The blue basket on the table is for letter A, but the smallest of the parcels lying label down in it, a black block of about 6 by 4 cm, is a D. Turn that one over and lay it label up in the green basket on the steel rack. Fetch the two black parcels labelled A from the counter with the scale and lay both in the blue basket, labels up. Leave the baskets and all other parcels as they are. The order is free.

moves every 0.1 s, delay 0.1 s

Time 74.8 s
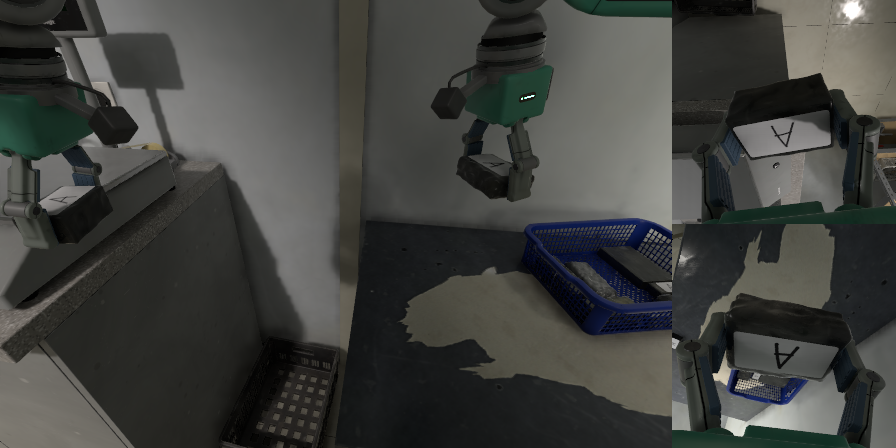C534 R549545346516599504477500597083e611497301 L425545323482598500503500400067e404464246 E488533

hold
hold
hold
hold
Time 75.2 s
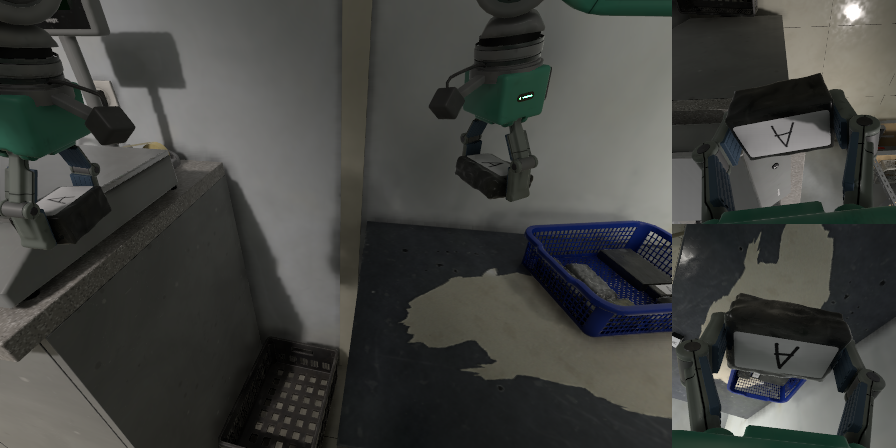C534 R550545346517598504477500597083e615497302 L426546323483599500503500400067e408464247 E488533

hold
hold
hold
hold
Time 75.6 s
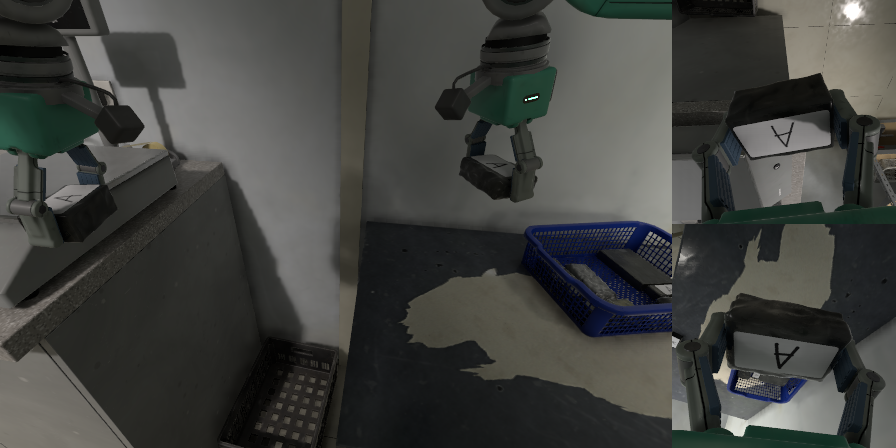C534 R551545346517599504477500597083e615497301 L427545323482598500503500400067e408464247 E488533

hold
R506501501
R515504504500501500500
R528509507
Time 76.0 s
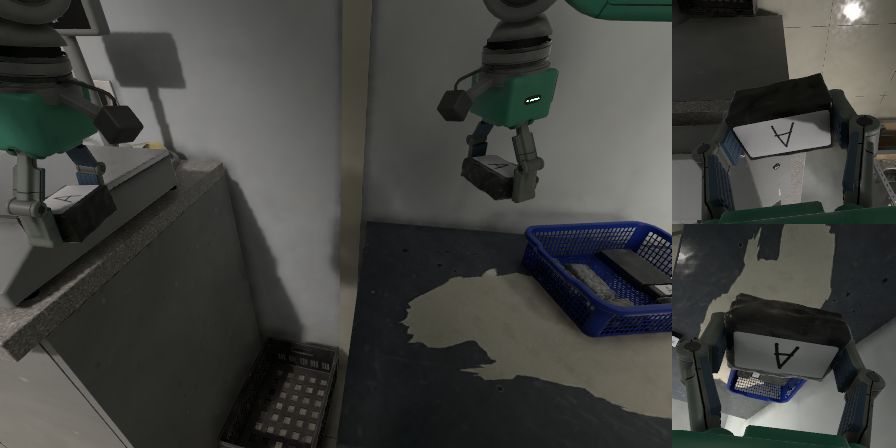C534 R554546347517599504478500597083e617498301 L427546323483598500503500400067e408464248 E488533

R539512511500502500500e524518493 L501498499
R550516514500502500500e529523491
R556519517500503499500e529525489
R558520518501503499500e527524488
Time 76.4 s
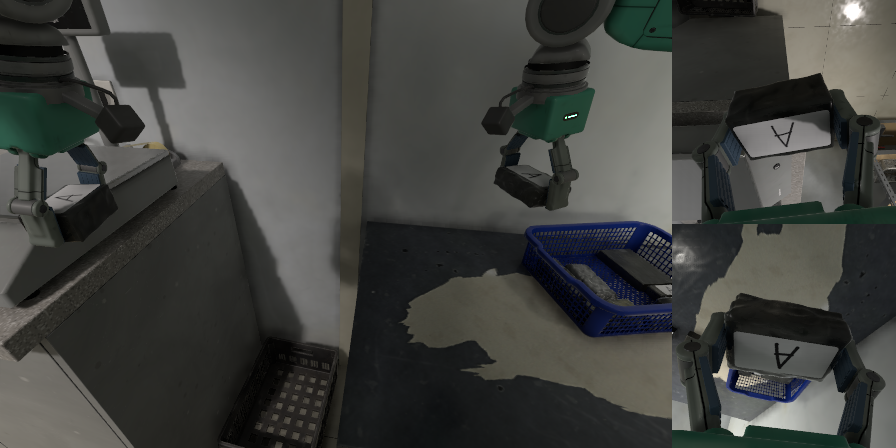C534 R573553353516599503480501598083e629507296 L428545323483598500503500400067e408464248 E488533

R558521517501503499500e524523488
R558520517e522522488
R558520517500502499500e518521489
R558520518501503499500e515519490
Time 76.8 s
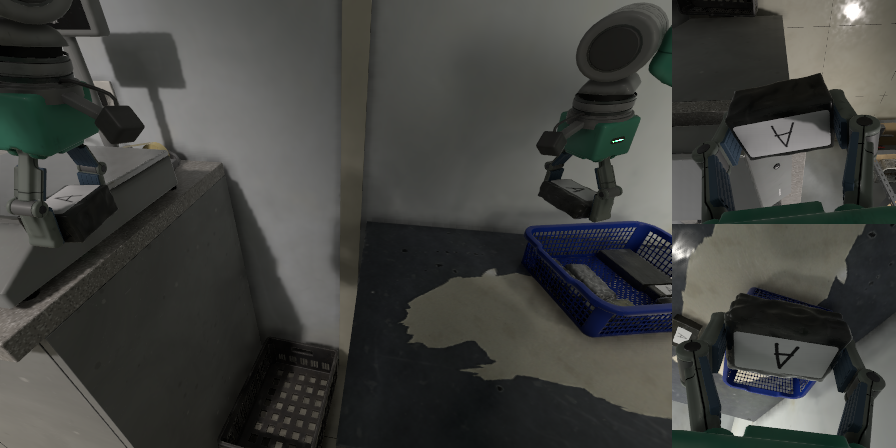C534 R598563360517599502484501599083e638516291 L427546323483598500503500400067e408464248 E488533

R558520518501503499500e512517492
R559519518501503499500e509515495
R559519518e506514498
R558519518501502499500
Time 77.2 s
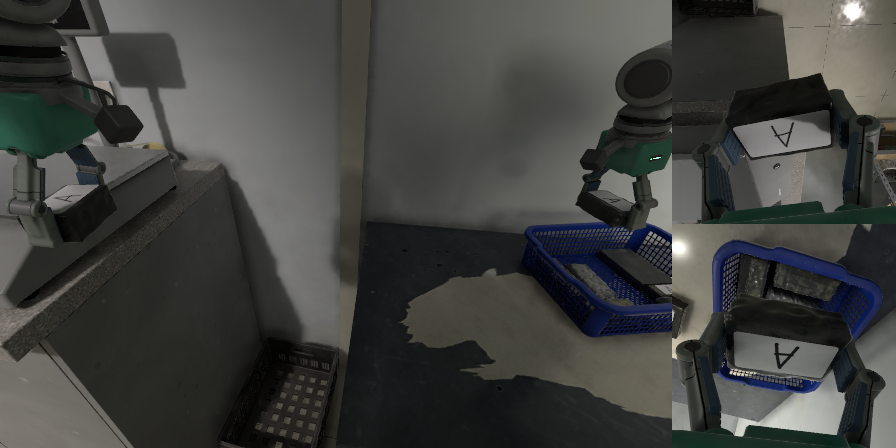C534 R622572368517599502488500599083e643523287 L427545323483598500503500400067e408464248 E488533

R558520518501503499500
R557522518501503499500
R553525517501502499500
R541532514501501499500
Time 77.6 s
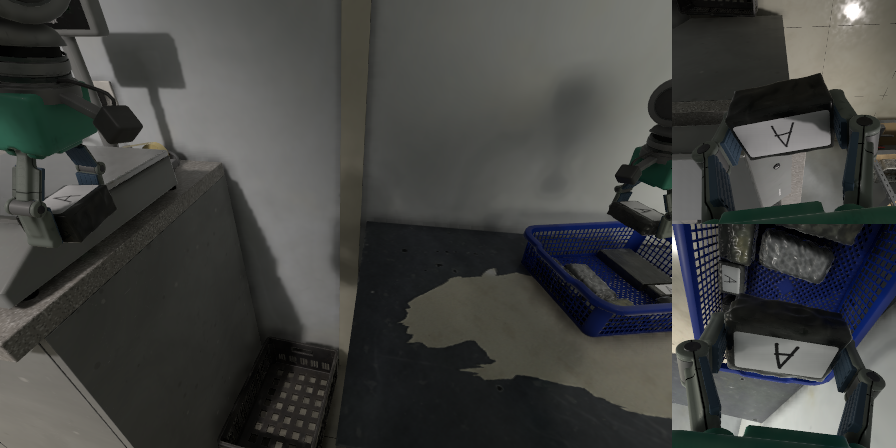C534 R646583375517599501492500600083e642526290 L427545323483598500503500400067e408464247 E488533

R528539510501501499500
R514544505e495518512
R504544502e496519510
R499538500
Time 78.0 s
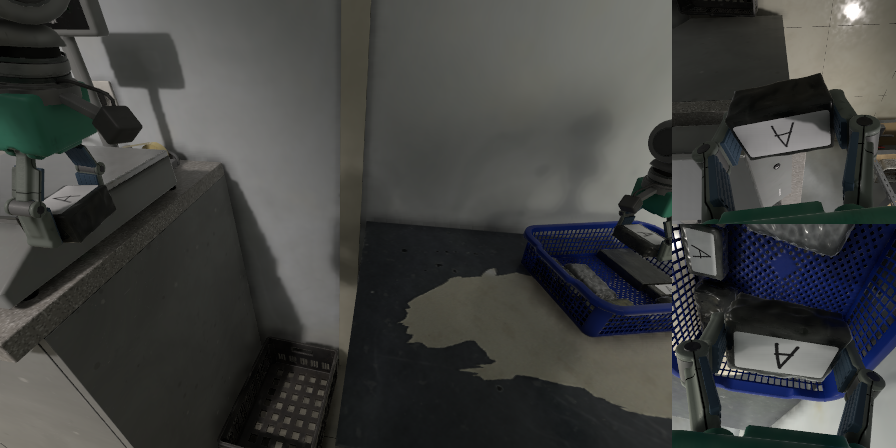C534 R654601378518598501493500600083e640533293 L427545323482598500503500400067e407464247 E488533

R498530500
R498525499
R499523499
R499523499
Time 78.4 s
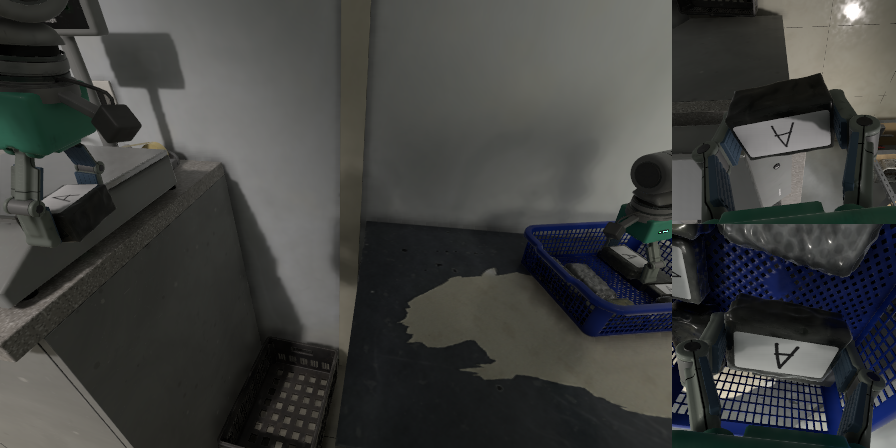C534 R654613378518598501493500600083e639536295 L427545323483598500503500400067e407464247 E488533

R498522499
R499520498
R499516498
R499508498
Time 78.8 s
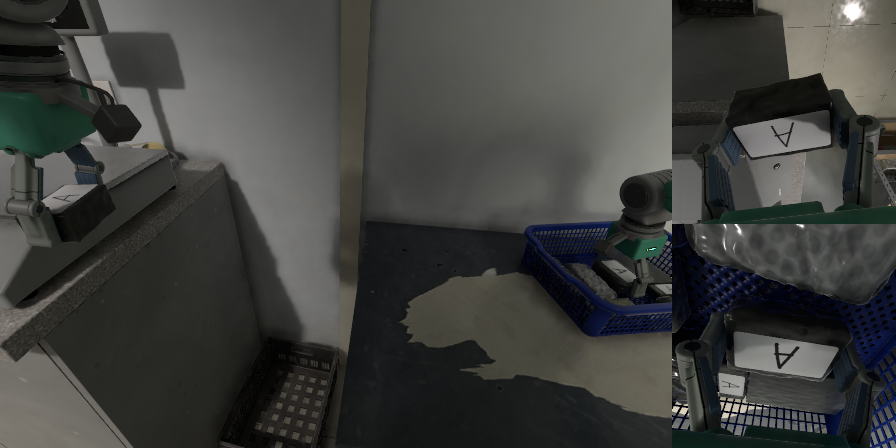C534 R654623378518598501493500600083e638539298 L427545323483598500503500400067e407464247 E488533

R499501499
hold
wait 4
R500497499
hold
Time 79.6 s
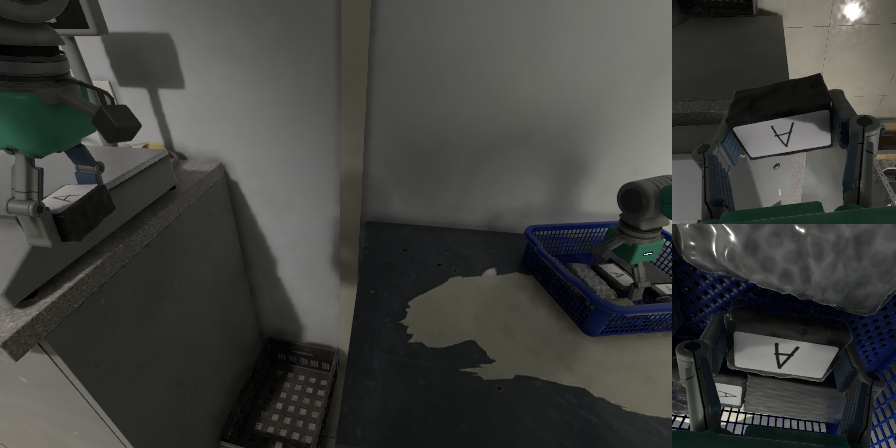C534 R654624379518598502493500600083e637540298 L427545323483598500503500400067e407464247 E488533

R500497498
hold
hold
R499498499500500500510
R499498499500500500509
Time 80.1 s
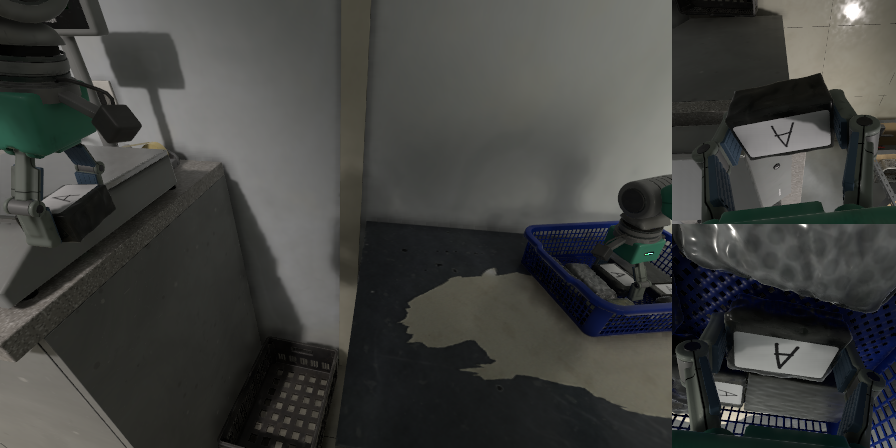C534 R655623379518598502493500600083e637540298 L427545323483598500503500400067e407464247 E488533

hold
hold
hold
hold
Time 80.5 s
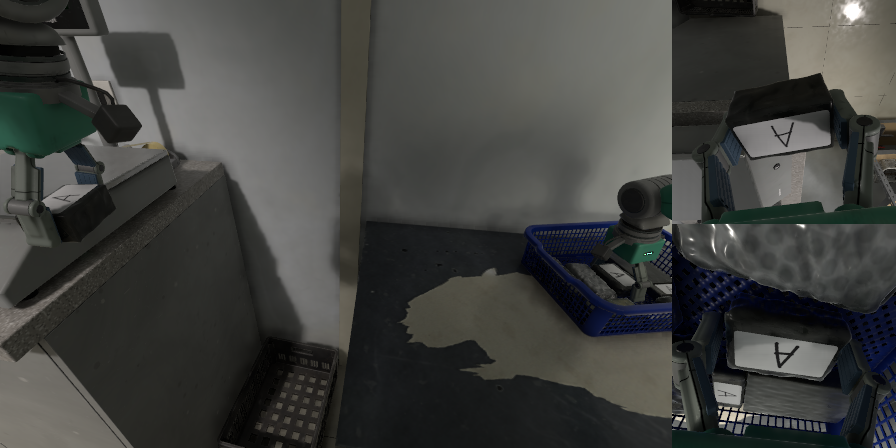C534 R655624379518598501493500600092e637540298 L427545323483598500503500400067e407464247 E488533

R499493498
R499485498
R499473499e502496498
R499461499
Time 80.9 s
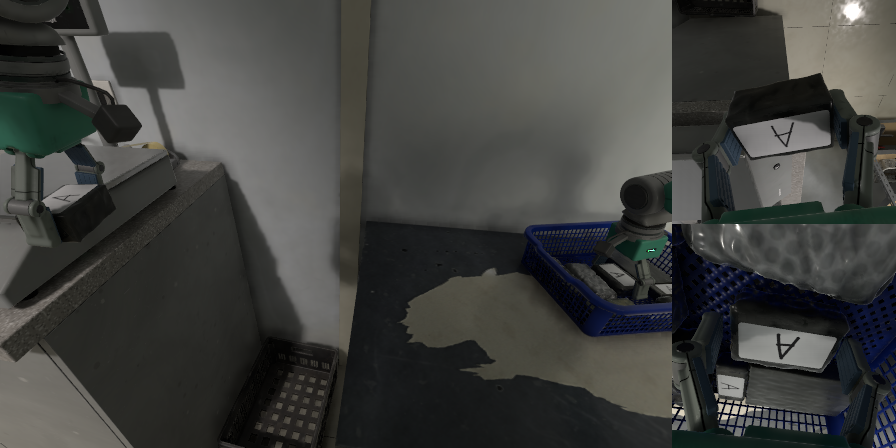C534 R655619379518598502492500600092e638538297 L427545323483598500503500400067e407464247 E488533

R497450498
R493440497
R480442495
R462453492e502487494
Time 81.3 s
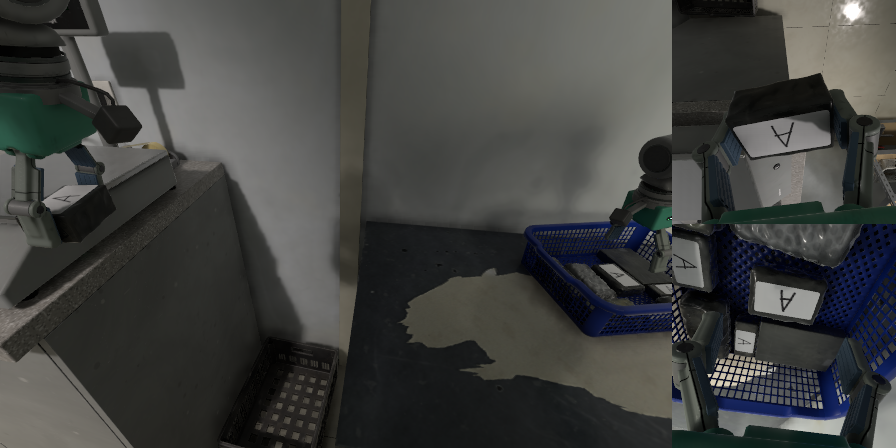C534 R651597378517598502492499600092e641531292 L427545323482598500503500400067e407464247 E488533

R447465489
R441472487
R438475487
R437476487
